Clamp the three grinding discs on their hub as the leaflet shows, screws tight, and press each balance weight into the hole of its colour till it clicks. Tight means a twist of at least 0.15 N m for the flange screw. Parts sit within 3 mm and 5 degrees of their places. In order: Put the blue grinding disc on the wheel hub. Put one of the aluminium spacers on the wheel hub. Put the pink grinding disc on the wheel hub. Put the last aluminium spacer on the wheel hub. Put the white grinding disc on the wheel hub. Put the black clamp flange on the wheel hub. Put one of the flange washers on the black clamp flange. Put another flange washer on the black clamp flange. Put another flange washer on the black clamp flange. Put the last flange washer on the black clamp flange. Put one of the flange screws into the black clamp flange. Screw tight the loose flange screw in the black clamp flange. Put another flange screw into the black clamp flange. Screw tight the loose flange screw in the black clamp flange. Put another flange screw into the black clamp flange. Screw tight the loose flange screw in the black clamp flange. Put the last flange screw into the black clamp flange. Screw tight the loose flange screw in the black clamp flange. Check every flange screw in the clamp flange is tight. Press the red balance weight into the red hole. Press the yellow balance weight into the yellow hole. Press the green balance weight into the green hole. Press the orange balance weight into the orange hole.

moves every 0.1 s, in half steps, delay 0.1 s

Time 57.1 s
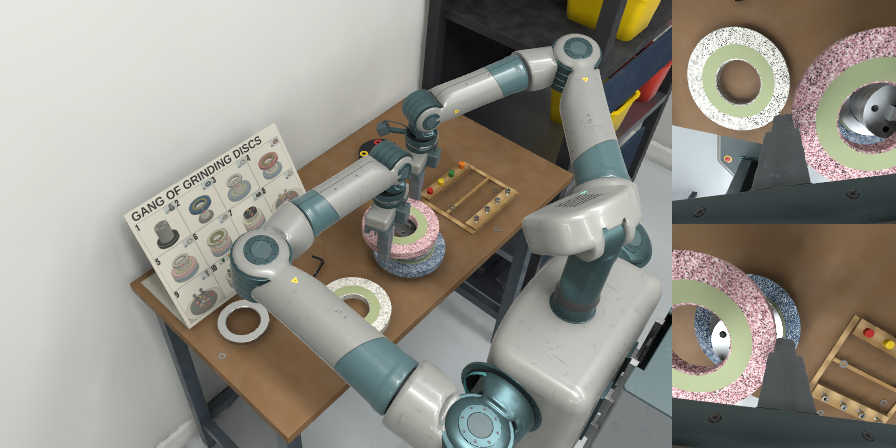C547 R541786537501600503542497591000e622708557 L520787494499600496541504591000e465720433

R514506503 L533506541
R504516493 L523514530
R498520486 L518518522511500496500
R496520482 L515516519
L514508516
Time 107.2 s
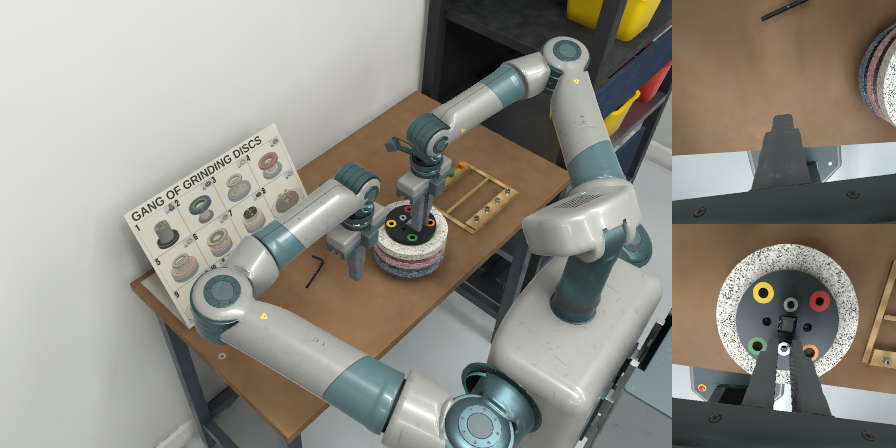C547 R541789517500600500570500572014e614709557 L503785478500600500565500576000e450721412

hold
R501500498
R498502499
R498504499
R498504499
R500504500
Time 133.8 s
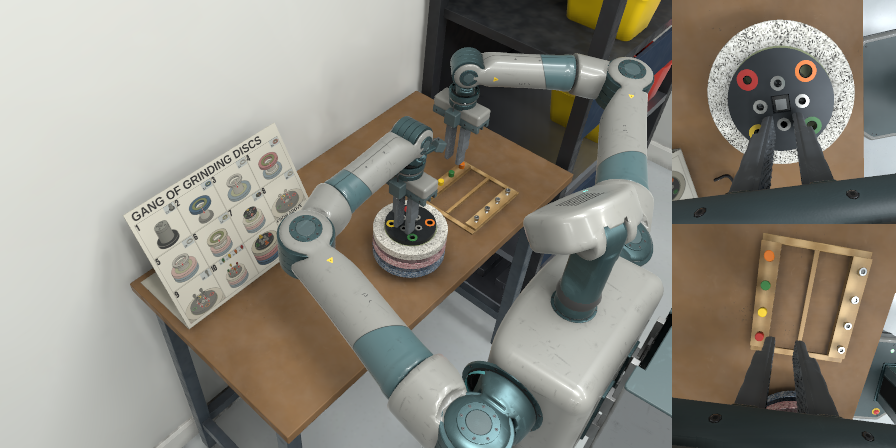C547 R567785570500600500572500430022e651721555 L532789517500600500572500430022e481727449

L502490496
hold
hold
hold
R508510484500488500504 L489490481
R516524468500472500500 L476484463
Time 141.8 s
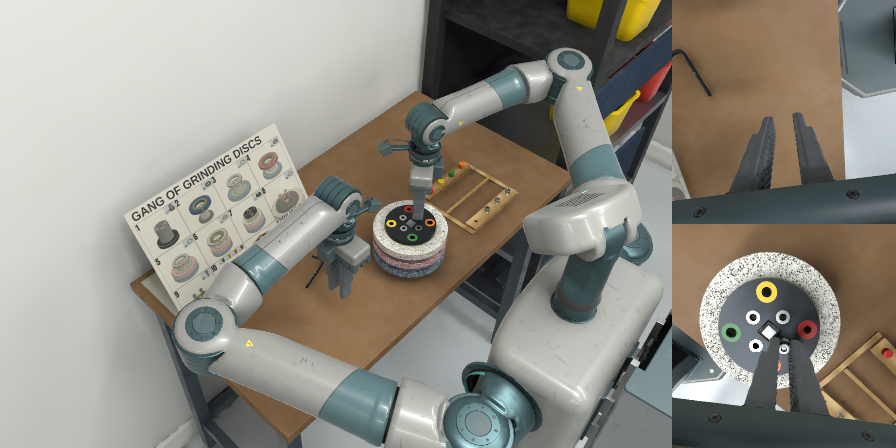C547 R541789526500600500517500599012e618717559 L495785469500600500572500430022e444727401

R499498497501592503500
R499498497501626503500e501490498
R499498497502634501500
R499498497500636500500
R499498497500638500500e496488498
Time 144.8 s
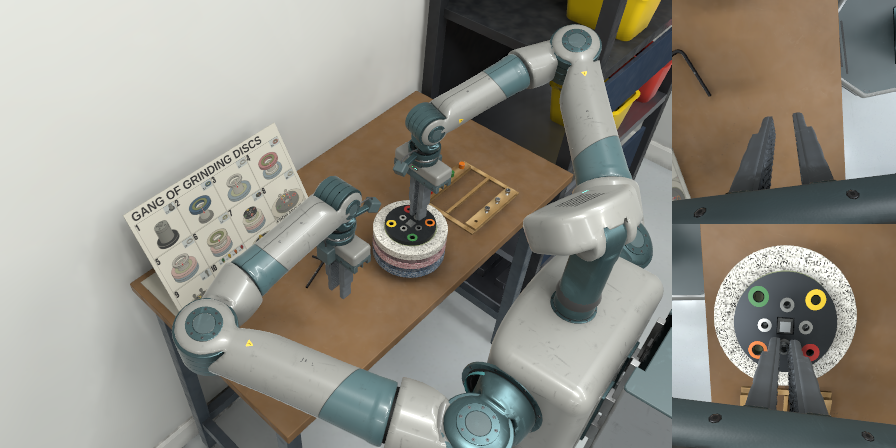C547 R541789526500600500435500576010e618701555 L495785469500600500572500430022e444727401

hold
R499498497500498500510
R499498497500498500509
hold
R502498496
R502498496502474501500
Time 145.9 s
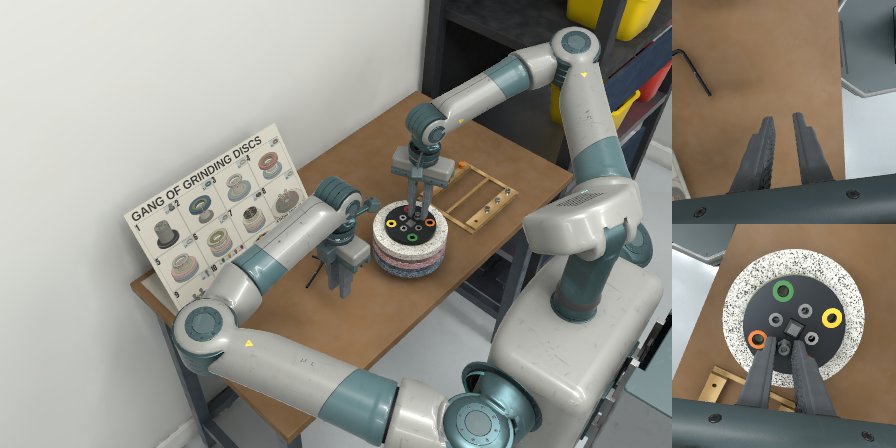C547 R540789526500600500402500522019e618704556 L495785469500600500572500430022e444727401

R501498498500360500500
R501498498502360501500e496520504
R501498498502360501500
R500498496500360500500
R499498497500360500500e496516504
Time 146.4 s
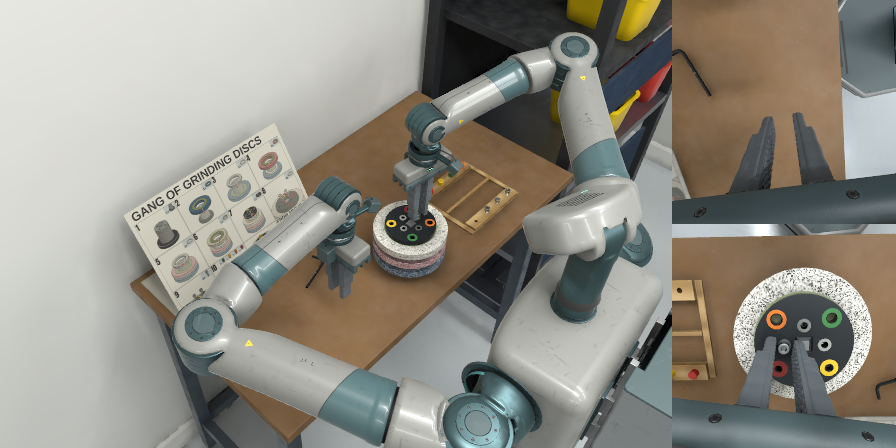C547 R541789526500600500433500426019e619708557 L495785469500600500572500430022e444727401

R499498497500360500500
R501498498500360500500
R502498496500360500500e496514503
R501498498500360500500
R499498497502360501500
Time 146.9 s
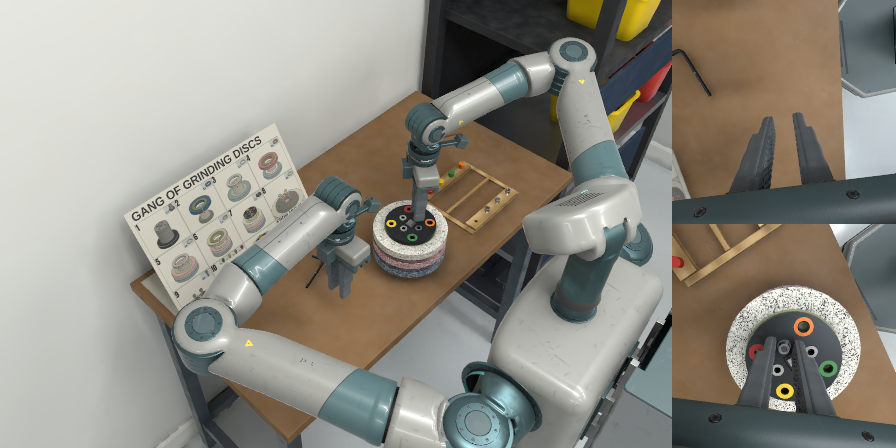C547 R541789526500600500532500405019e619711558 L495785469500600500572500430022e444727401

R499498497502362501500e496512503
R501498498501362498500
R502498496501360498500
R502498496501360498500e496516504
R501498498500360500500
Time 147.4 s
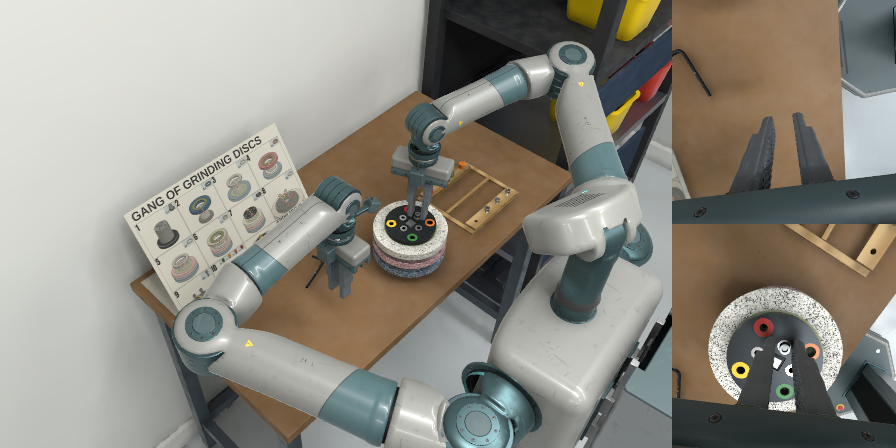C547 R540789526500600500595500470019e619713558 L495785469500600500572500430022e444727401

R501498498500360500500e496514503
R499498497500360500500
R499498497500360500500e495510502
R500498496501360498500
R502498496503360499500
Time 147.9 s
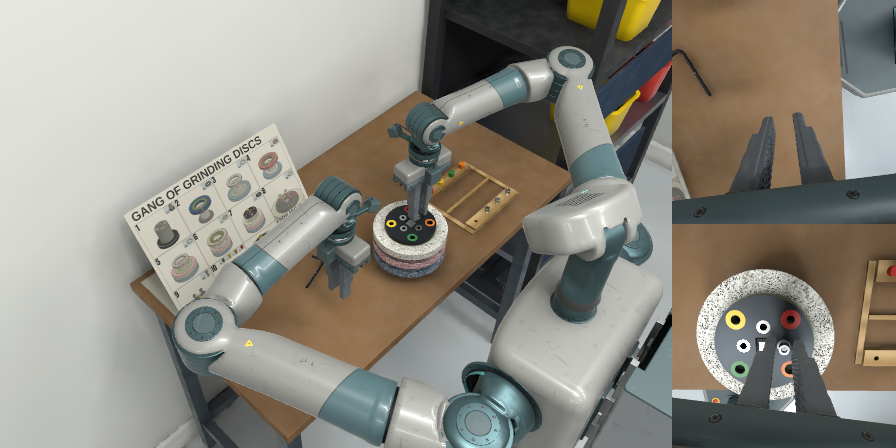C547 R540789526500600500573500568019e619716559 L495785469500600500572500430022e444727401

R502498496502360501500e493514501
R501498498500374500500
R499498497500416500500
hold
hold
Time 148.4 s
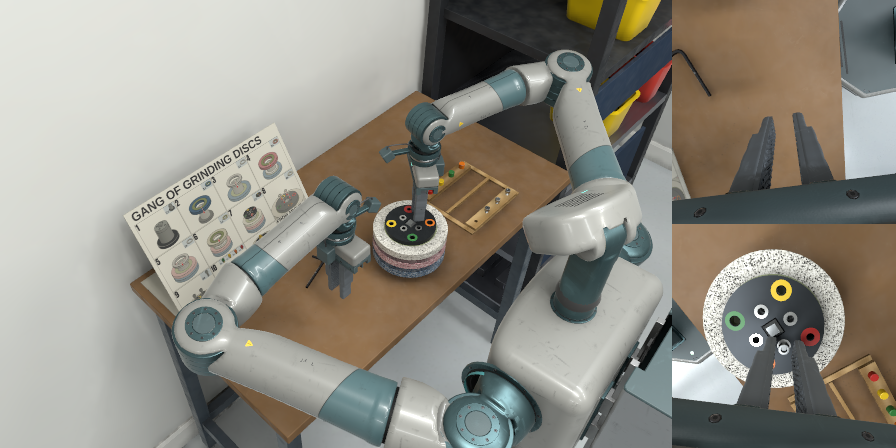C547 R541789526500600500487500599019e619719559 L495785469500600500572500430022e444727401

hold
hold
R501498498500500500481
hold
hold
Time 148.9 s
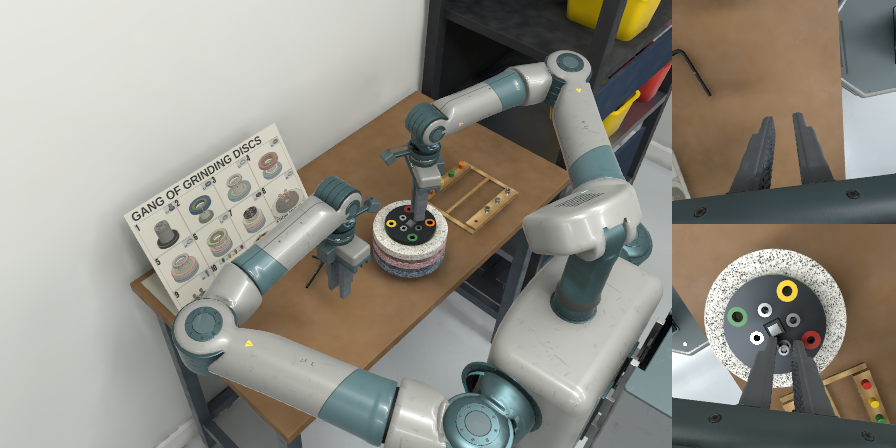C547 R540789526500600500482500598012e618719559 L495785469500600500572500430022e444727401

hold
R501498498500514500500
R501498498500556500500e496492498
R501498498500600500500
R501498498500626500500
R502498496500636500500e496488498
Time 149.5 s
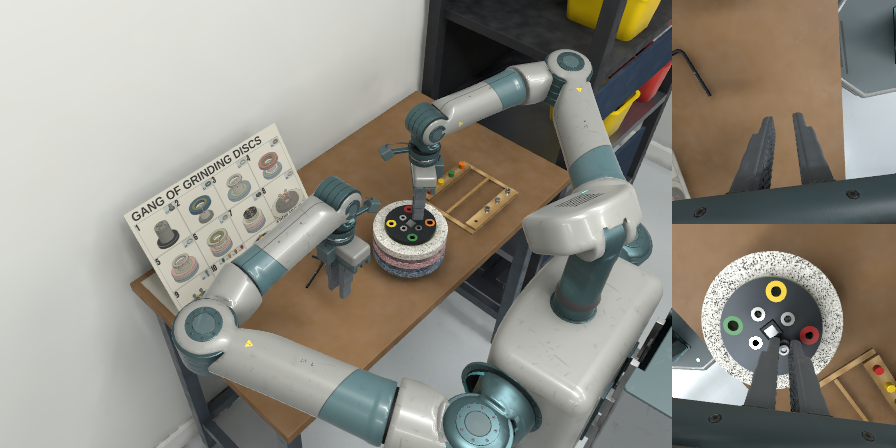C547 R540789526500600500509500600012e619718559 L495785469500600500572500430022e444727401

R502498496500638500500
R502498496500640500500e493486496
R502498496500640500500
R500498496500640500500e496488498
R500498496500640500500
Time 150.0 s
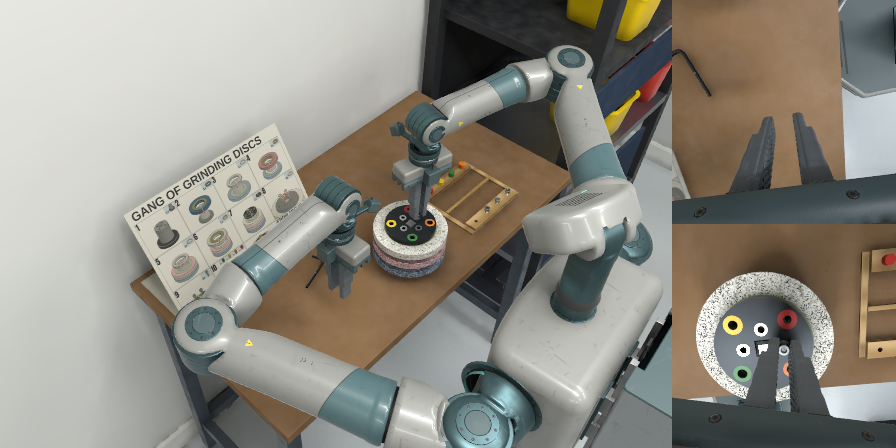C547 R541789526500600500590500543012e619716559 L495785469500600500572500430022e444727401

R500498496499640502500e497486496
R500498496499640502500
R500498496499640502500
R500498496500640500500e499484497
R499498497499640502500
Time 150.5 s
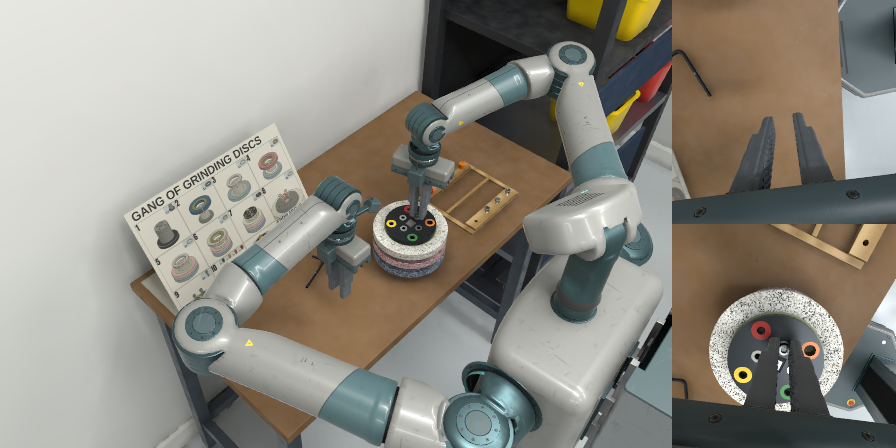C547 R541789526500600500582500442012e619713558 L495785469500600500572500430022e444727401

R497498496499640502500
R497498496502640501500e493486496
R497498496502640501500
R497498496502640501500e497482496
R499498497501640503500
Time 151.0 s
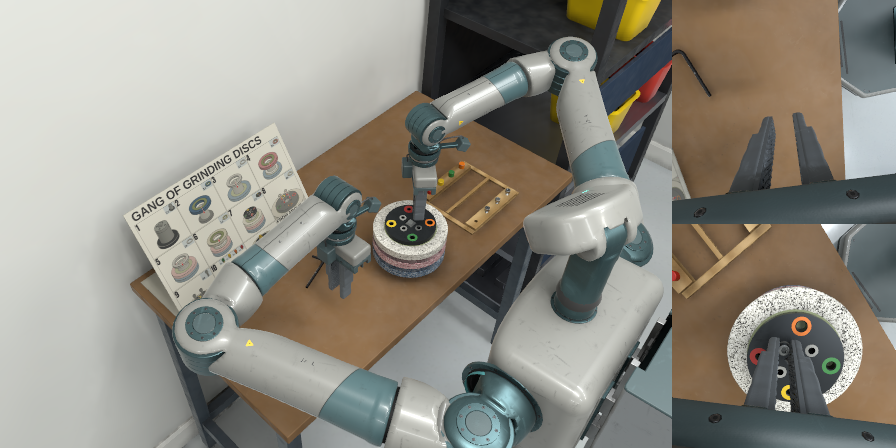C547 R541789526500600500490500401012e618709557 L495785469500600500572500430022e444727401

R498498499502640501500
R498498499502640501500e496484496
R498498499500640500500
R498498499502640501500e494480495
R498498499502640501500
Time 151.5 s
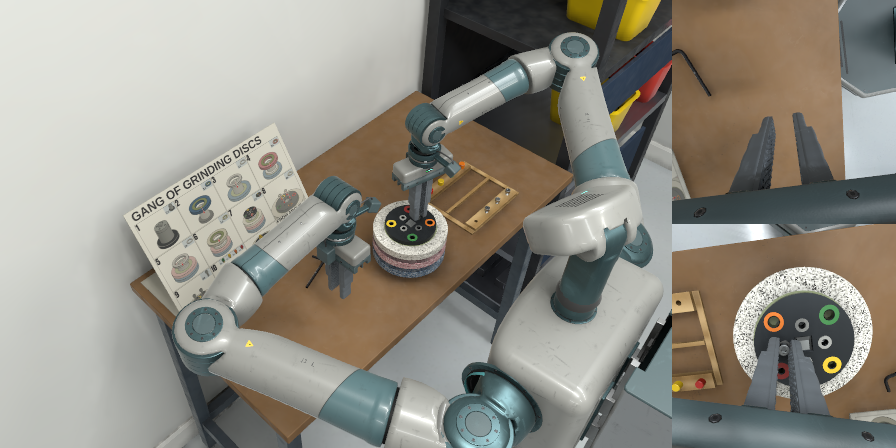C547 R541789526500600500409500460012e618706556 L495785468500600500572500430022e444727401

R498498499502640501500e496476494
R500498500500640500500
R500498500500634500500
R501498498500598500500
hold
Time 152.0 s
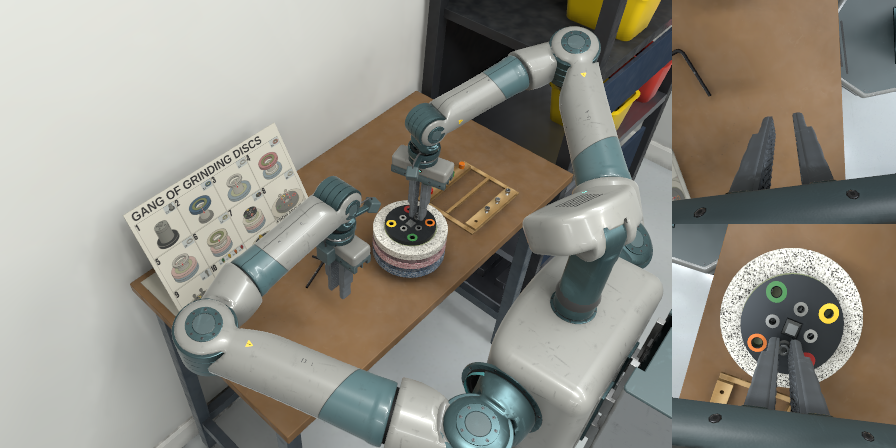C547 R540789526500600500419500559012e618702555 L495785468500600500572500430022e444727401

hold
R501498498
hold
hold
R501498498502500501510
R501498498502500501508
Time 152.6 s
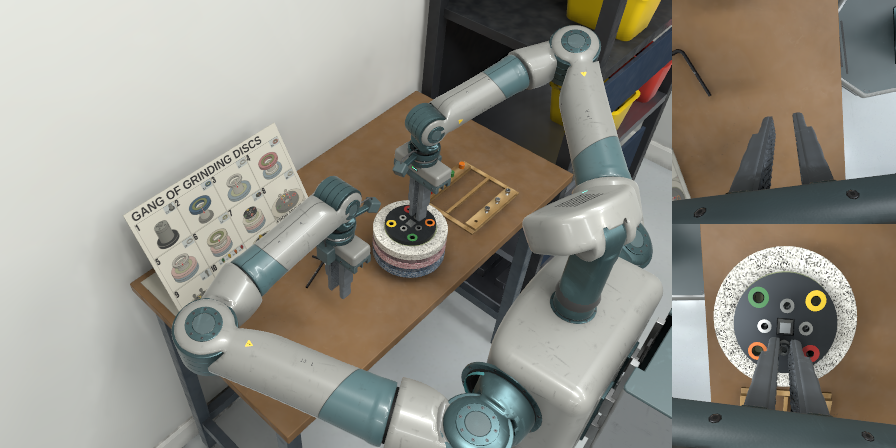C547 R540789526500600500435500576012e618701555 L495785469500600500572500430022e444727401

hold
hold
R501498498500480500500
R501498498500436500500e495506502
R501498498501394498500
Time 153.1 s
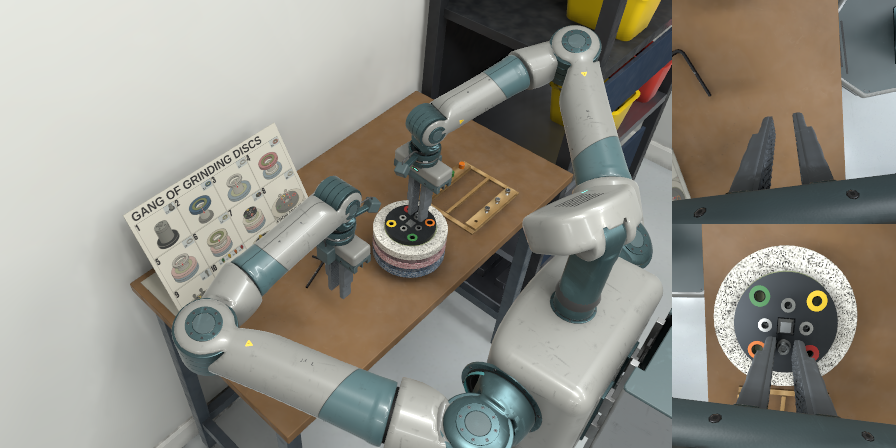C547 R541789526500600500430500571020e618702555 L495785469500600500572500430022e444727401

R501498498501370498500
R499498497500362500500e497520505
R499498497500360500500
R502498496500360500500
R502496496500360500500e499518506
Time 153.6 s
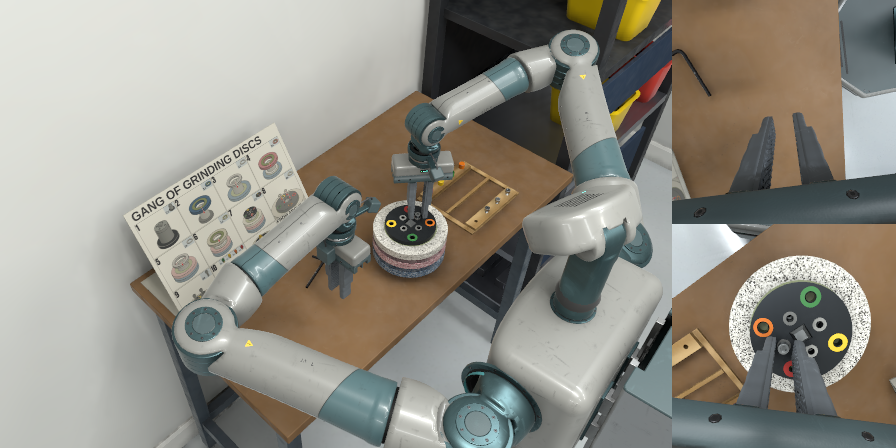C547 R540789526500600500402500482020e618705556 L495785469500600500572500430022e444727401

R501496498500360500500
R501498498500360500500
R499498497500360500500e497518505
R500500496500360500500
R501498498502360501500e495512502
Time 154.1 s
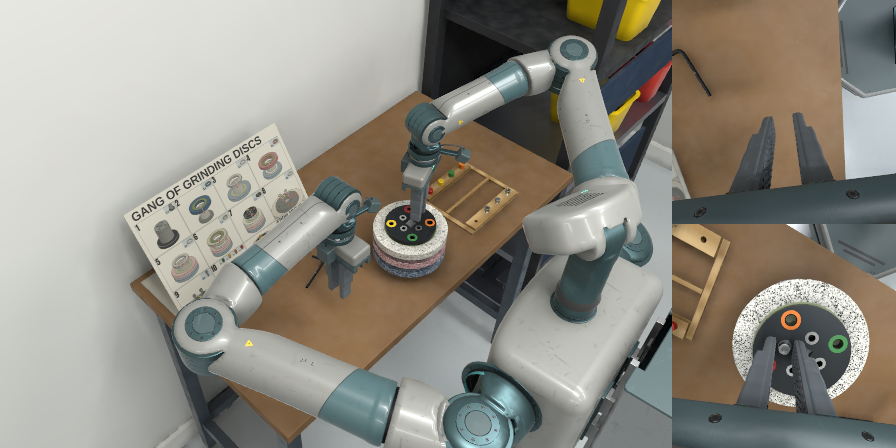C547 R541789526500600500467500406020e619709557 L495785469500600500572500430022e444727401

R501498498500360500500
R501498498500360500500
R499498497500360500500e496512503
R501498498500360500500
R500498496500360500500
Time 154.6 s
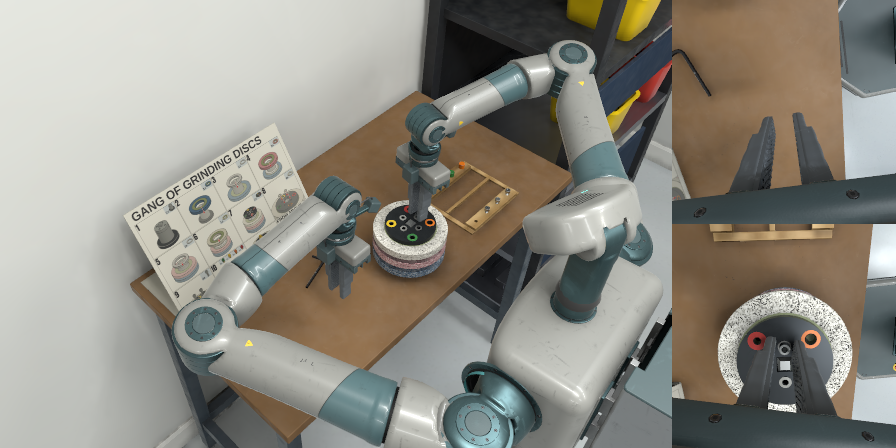C547 R541789526500600500566500425020e619712558 L495785469500600500572500430022e444727401

R502498496501360498500e496516504
R502498496501360498500
R501498498500362500500e495510502
R499498497500362500500
R499498497500360500500
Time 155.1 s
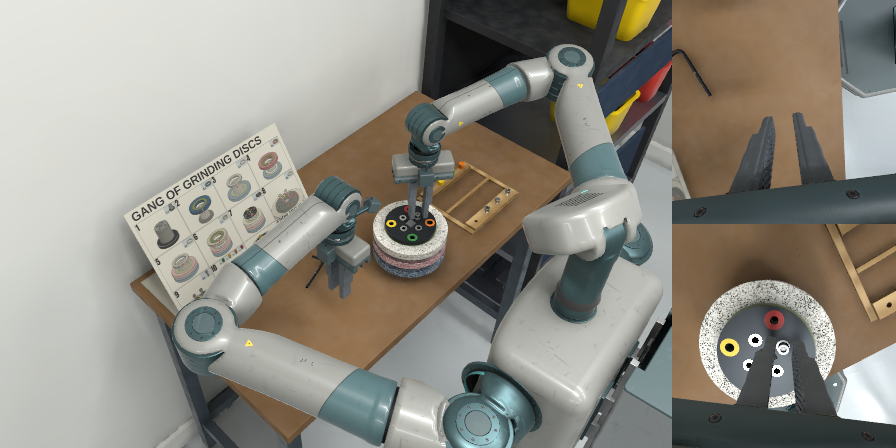C547 R541789526500600500598500520020e619715559 L495785469500600500572500430022e444727401

R500498496502360501500e495512502
R502498496500360500500
R501496498500360500500
R501498498501360498500e496510503
R499498497503370499500
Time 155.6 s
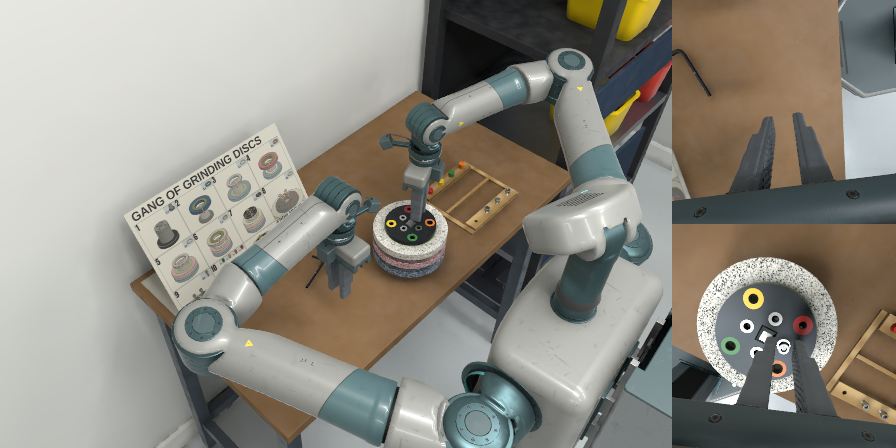C547 R541789526500600500531500595020e619718559 L495785469500600500572500430022e444727401

R499498497502412501500
R499498497500456500500
R501498498500486500500
hold
hold
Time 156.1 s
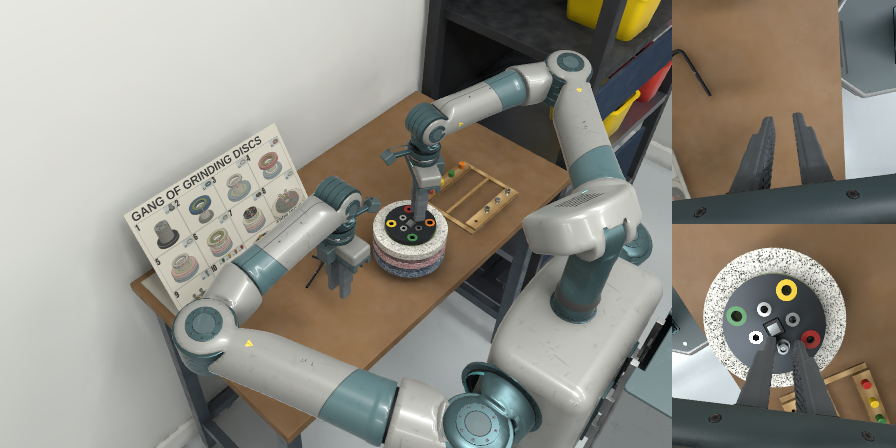C547 R541789526500600500481500598020e619719559 L495785469500600500572500430022e444727401

R502498496500500500480
hold
R501498498
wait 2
R501498498502530501500
R501498498500576500500e496490498
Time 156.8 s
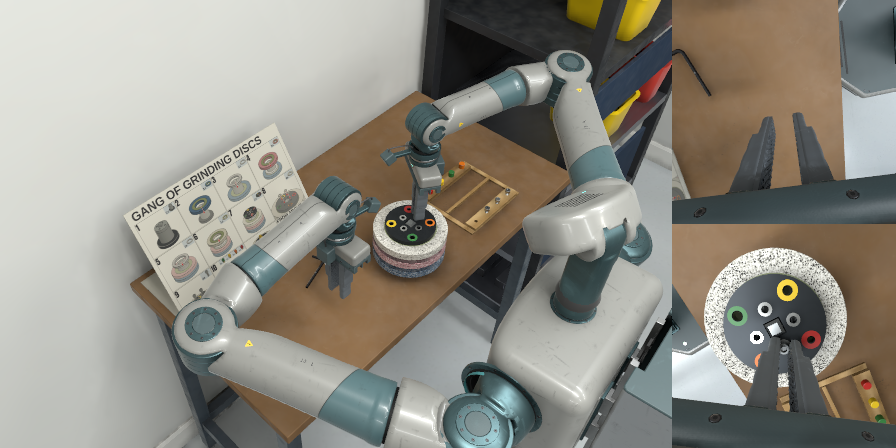C547 R541789526500600500481500598010e619719559 L495785469500600500572500430022e444727401

R501498498500614500500
R501498498500632500500
R501498498500638500500e495490497
R501498498500640500500
R501498498500640500500
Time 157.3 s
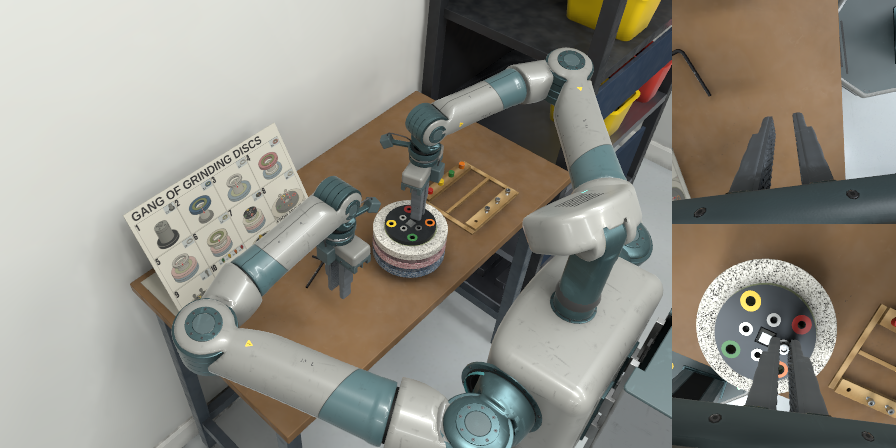C547 R541789526500600500563500577010e619716559 L495785469500600500572500430022e444727401

R501498498500640500500e495488497
R501498498500640500500
R501498498500640500500e499482497
R501498498500640500500
R501498498500640500500
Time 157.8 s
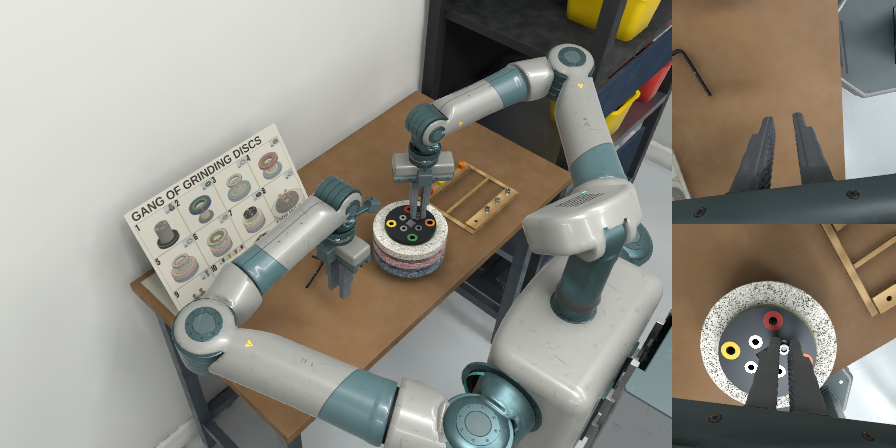C547 R541789526500600500600500493010e619714559 L495785469500600500572500430022e444727401

R501498498500640500500e499486497
R501498498500640500500
R501498498502640501500
R501498498502640501500e495490497
R501498498502640501500
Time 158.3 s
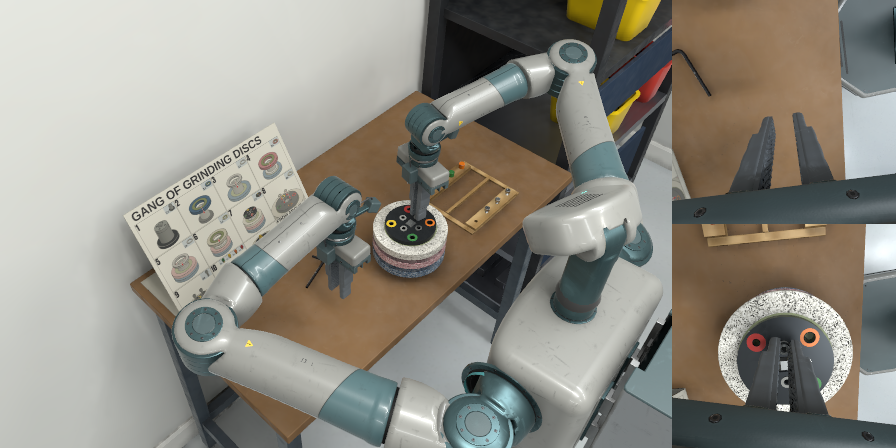C547 R541789526500600500543500410010e619711558 L495785468500600500572500430022e444727401

R501498498502640501500e496482496
R501498498502640501500
R501498498502640501500
R501498498500640500500e494484495
R501498498500640500500
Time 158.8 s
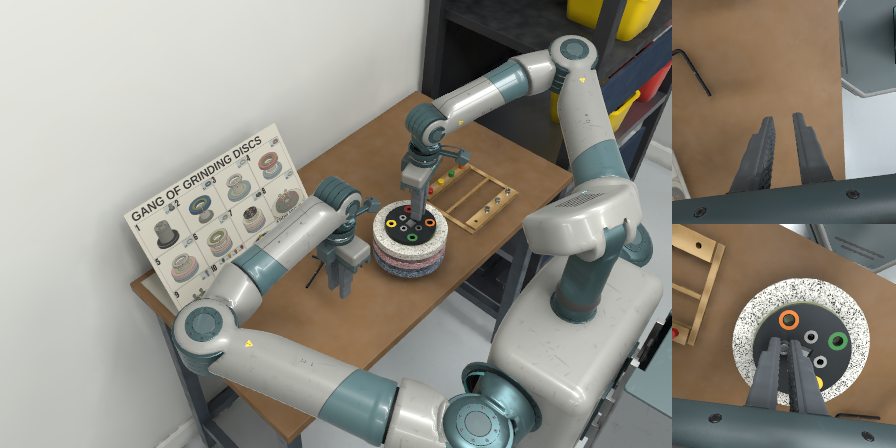C547 R541789526500600500435500424010e619708557 L495785468500600500572500430022e444727401

R501498498500640500500
R501498498500640500500e494482495
R501498498500640500500
R501498498500640500500
R501498498500640500500e490482493
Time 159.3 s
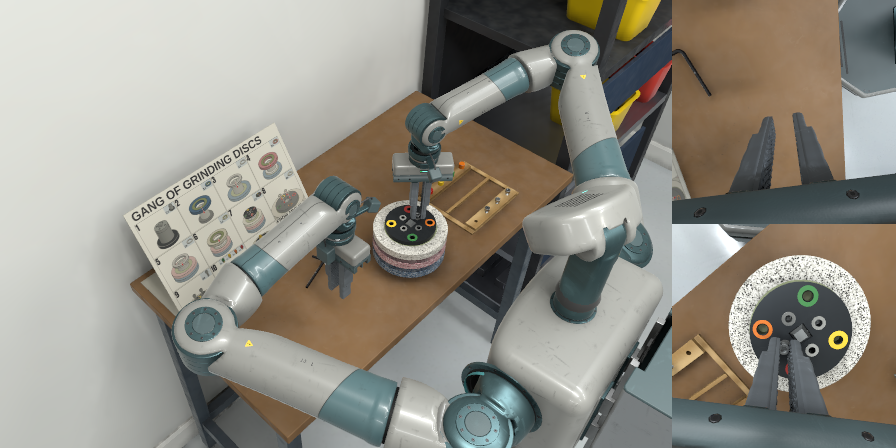C547 R541789526500600500400500509010e618704556 L495785469500600500572500430022e444727401

R501498498500622500500
R501498498500578500500
R501498498500536500500
hold
hold
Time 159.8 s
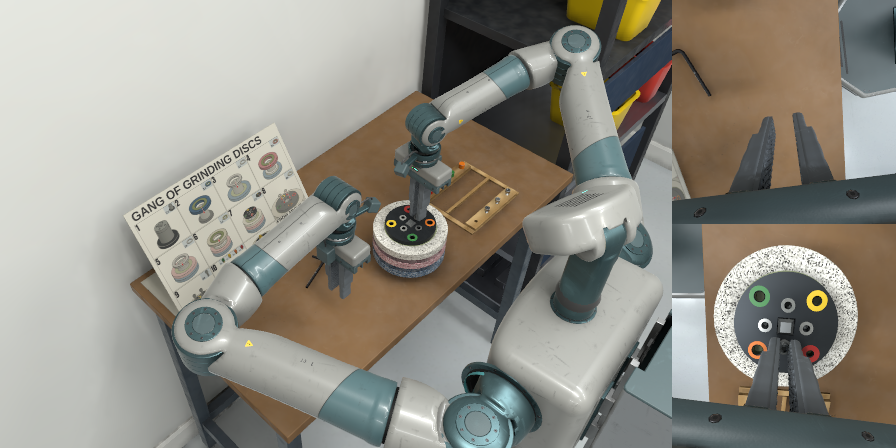C547 R541789526500600500434500575010e618702555 L495785468500600500572500430022e444727401

hold
R501498498500500500510
R501498498500500500509
R501498498500498500500
R502498496502462501500
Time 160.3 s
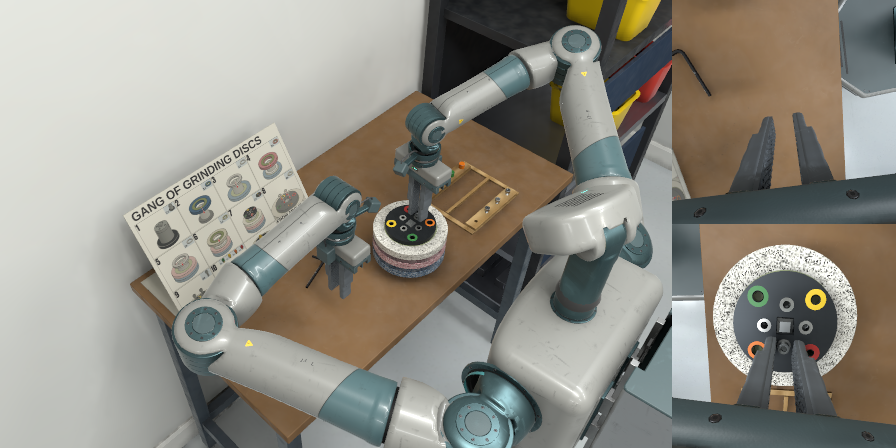C547 R541789526500600500435500576019e618702555 L495785469500600500572500430022e444727401

R500498496503416499500e494510504
R502498496501380498500
R499498497501366498500e493516505
R498498499500362500500
R501498498500360500500e497518505
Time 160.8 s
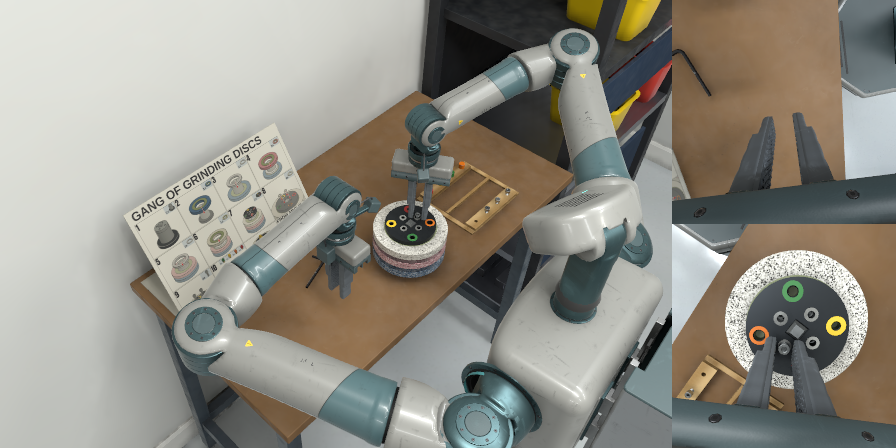C547 R541789526500600500401500516019e618704556 L495785469500600500572500430022e444727401

R501498498500360500500
R502498496500360500500e500514504
R502498496500360500500
R501498498500360500500
R499498497500360500500e497518505
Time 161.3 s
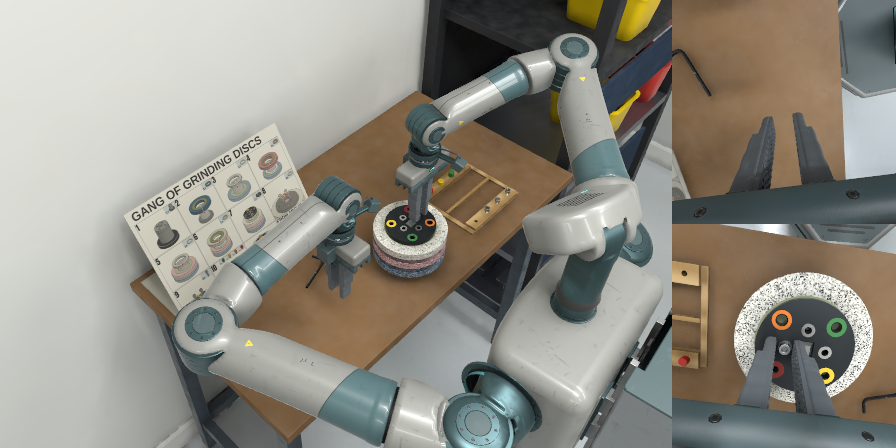C547 R541789526500600500446500416019e619708557 L495785469500600500572500430022e444727401

R499498497500360500500
R499498497500360500500
R501498498500360500500e496514503
R501498498500360500500
R501498498500360500500
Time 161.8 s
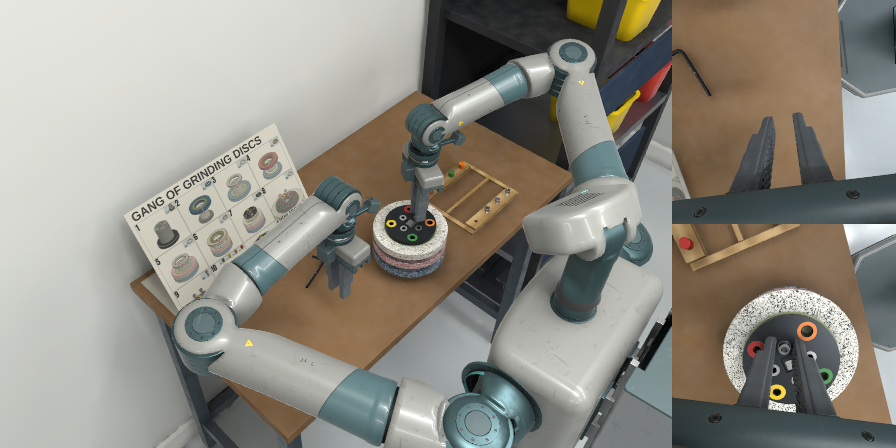C547 R541789526500600500538500407019e619711558 L495785469500600500572500430022e444727401

R502498496501360498500e496516504
R502498496501360498500
R500498496500360500500e495510502
R499498497500360500500
R501498498500360500500
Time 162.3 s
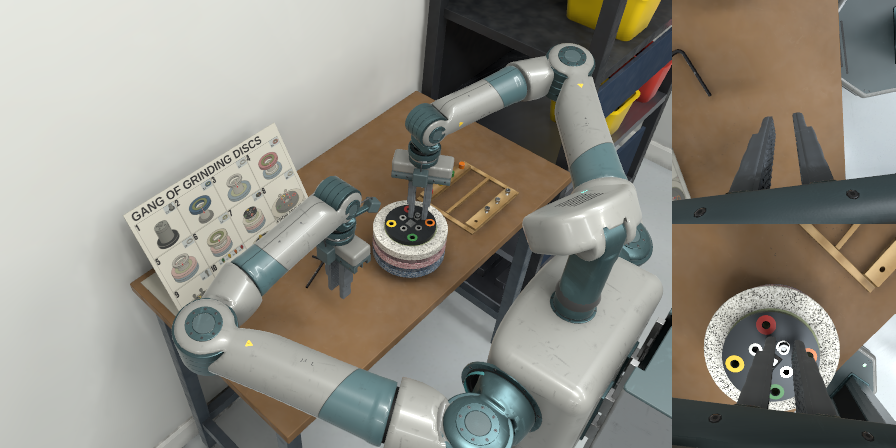C547 R541789526500600500599500487019e619714559 L495785469500600500572500430022e444727401

R501498498501362498500e494514504
R499498497500362500500
R500498496500360500500e495510502
R500498496500360500500
R501498498503360499500e495508502
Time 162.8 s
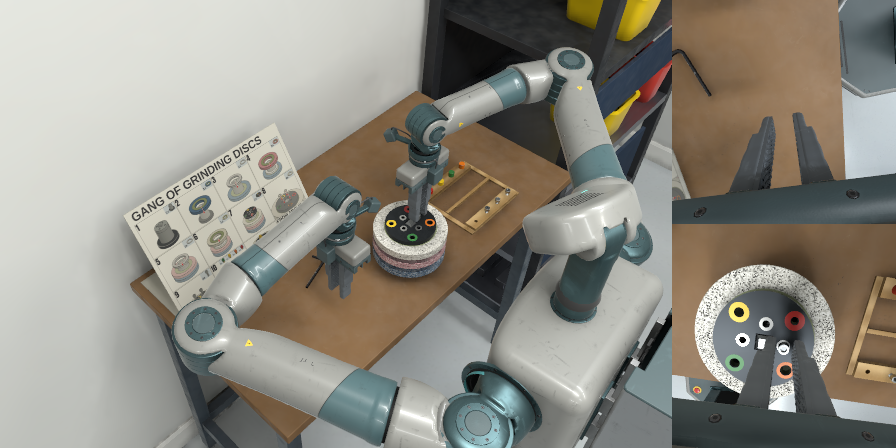C547 R541789526500600500561500580019e619717559 L495785469500600500572500430022e444727401

R501498498503360499500
R499498497500384500500
R500498496500430500500
hold
hold
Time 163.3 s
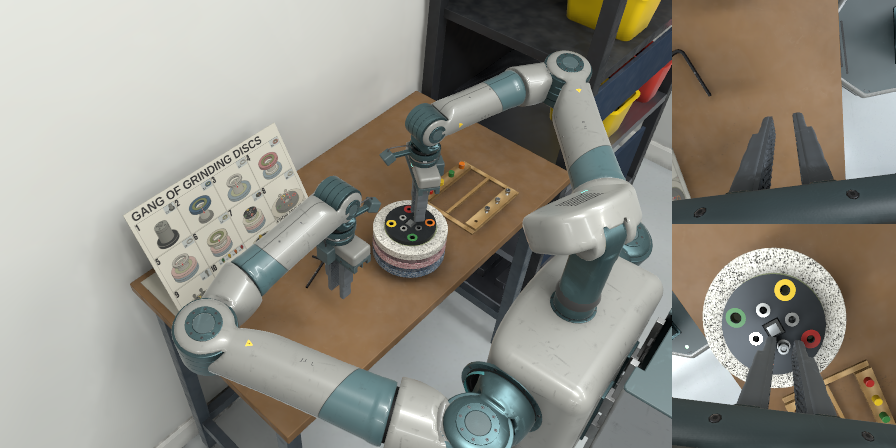C547 R541789526500600500483500599019e619719560 L495785469500600500572500430022e444727401

hold
hold
R501498498500500500481
hold
hold
hold
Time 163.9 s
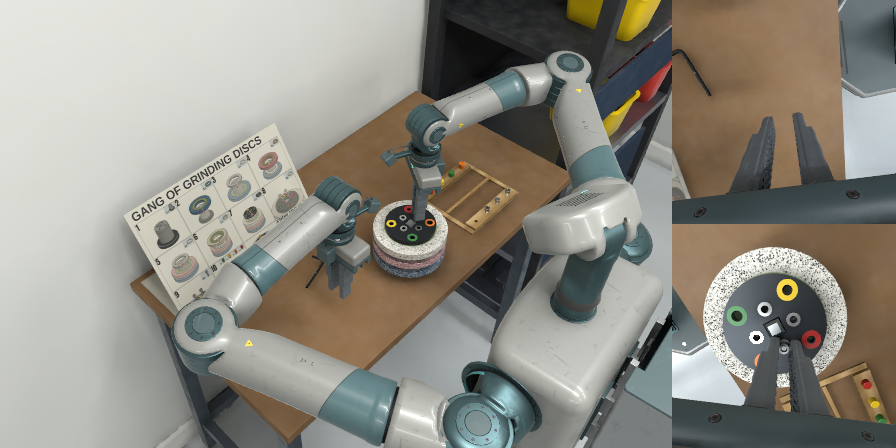C547 R541789526500600500482500598012e619719560 L495785469500600500572500430022e444727401

R501498498500526500500e496492498
R501498498500570500500
R501498498500610500500
R501498498500630500500e496490498
R501498498500638500500
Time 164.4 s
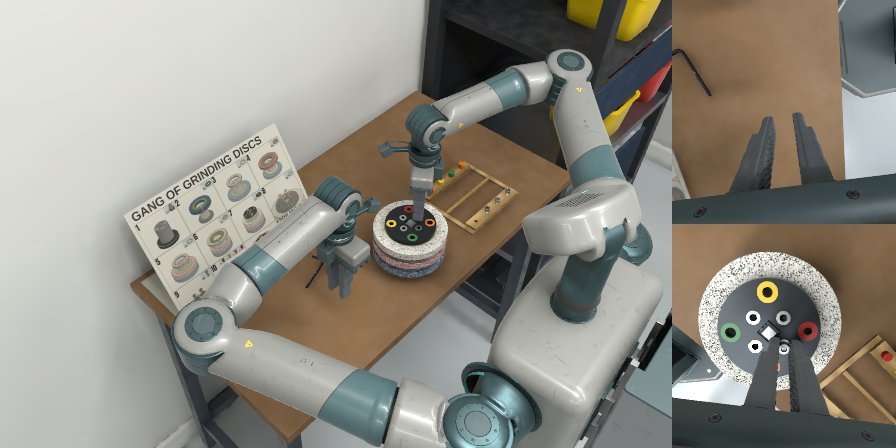C547 R541789526500600500525500597012e619718559 L495785468500600500572500430022e444727401

R501498498500640500500e496488498
R501498498500640500500
R501498498500640500500e499484497
R501498498500640500500
R501498498500640500500
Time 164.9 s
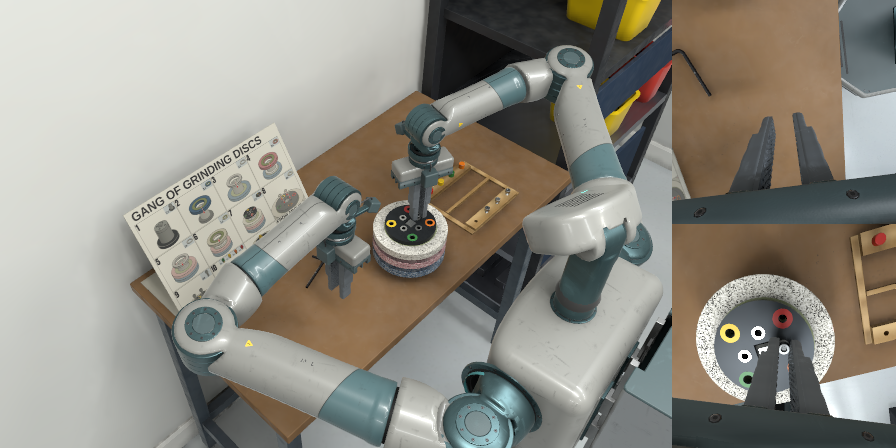C547 R541789526500600500596500527012e618716559 L495785468500600500572500430022e444727401

R501498498502640501500e498490499
R501498498502640501500
R501498498502640501500e497482496
R501498498502640501500
R501498498502640501500
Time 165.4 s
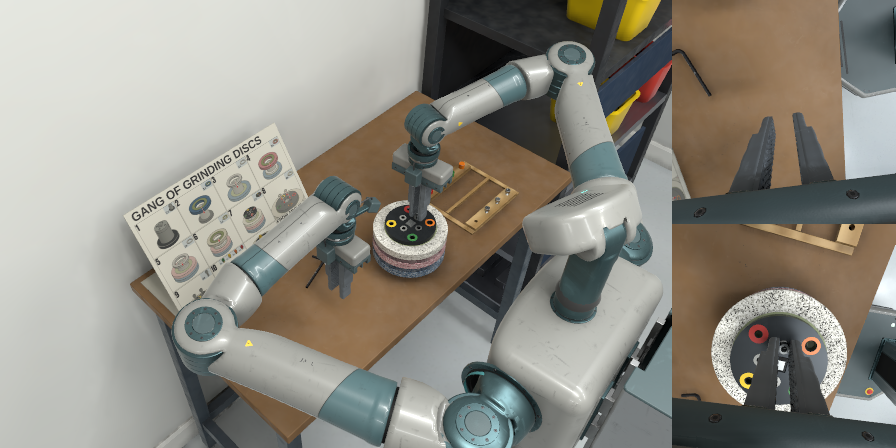C547 R541789526500600500571500429012e618713558 L495785469500600500572500430022e444727401

R501498498502640501500e499486497
R501498498502640501500
R501498498502640501500
R501498498502640501500e497484496
R501498498502640501500
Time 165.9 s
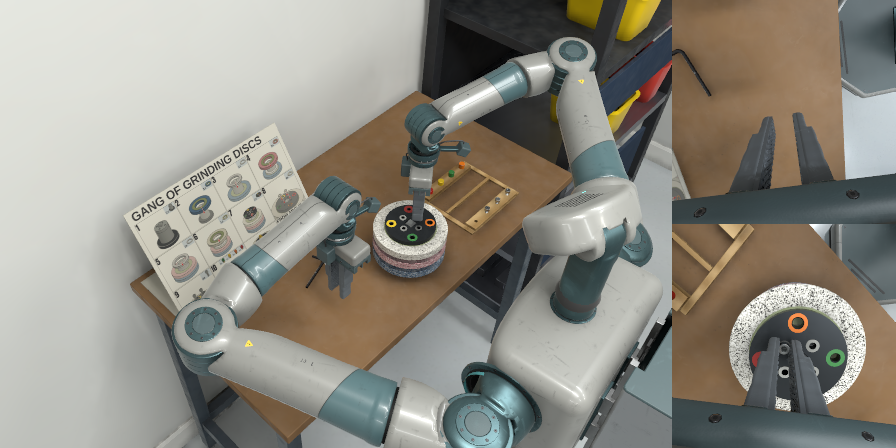C547 R541790526500600500473500404012e618710557 L495785469500600500572500430022e444727401

R501498498502640501500
R501498498500640500500e496482496
R501498498500638500500
R501498498500638500500
R501498498500640500500e494484495
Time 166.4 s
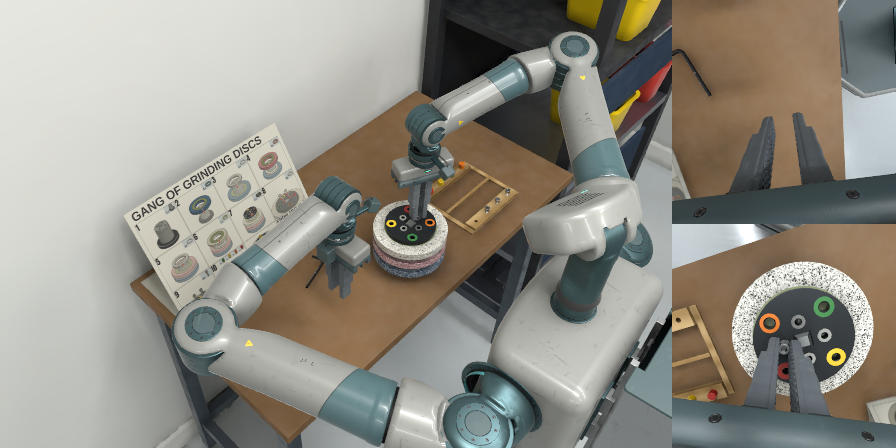C547 R541790526500600500403500475012e618706556 L495785469500600500572500430022e444727401

R501498498500640500500
R501498498500640500500
R501498498500626500500e492484494
R501498498500584500500
hold
